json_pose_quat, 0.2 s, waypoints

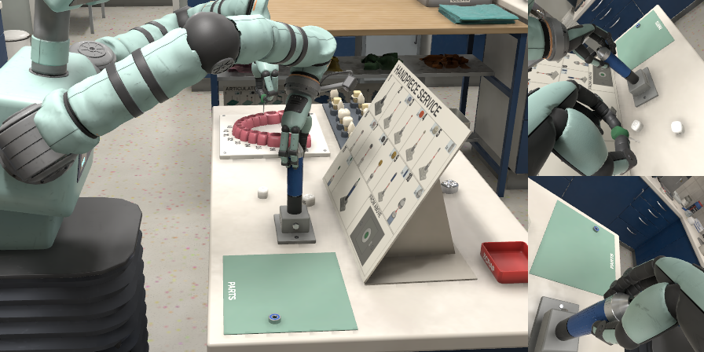R 497 -81 143, 0 0 -100, -49 -87 0, 23, tips 13 21 104, 20 57 105, 5 57 105. L 455 130 184, 0 0 -100, -34 94 0, 3, tips 15 -27 90, 16 -48 92, 5 -38 54. Base. Camera 367 -1280 642, 6 91 -40, 100 -6 0
{"right": {"position": [0.497, -0.081, 0.143], "rotation": [0.001, -0.967, 0.254, 0.000], "gripper": 0.023, "thumb": [0.013, 0.021, 0.104], "index": [0.020, 0.057, 0.105], "middle": [0.005, 0.057, 0.105]}, "left": {"position": [0.455, 0.130, 0.184], "rotation": [0.001, -0.173, 0.985, -0.002], "gripper": 0.003, "thumb": [0.015, -0.027, 0.090], "index": [0.016, -0.048, 0.092], "middle": [0.005, -0.038, 0.054]}, "base": [0.000, 0.000, 0.000]}

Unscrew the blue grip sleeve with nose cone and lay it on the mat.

{"right": {"position": [0.496, -0.082, 0.144], "rotation": [0.000, -1.000, 0.007, 0.001], "gripper": 0.008, "thumb": [0.013, 0.033, 0.102], "index": [0.019, 0.051, 0.103], "middle": [0.005, 0.051, 0.103]}, "left": {"gripper": 0.000, "thumb": [0.016, -0.031, 0.089], "index": [0.016, -0.044, 0.089], "middle": [0.005, -0.037, 0.054]}}
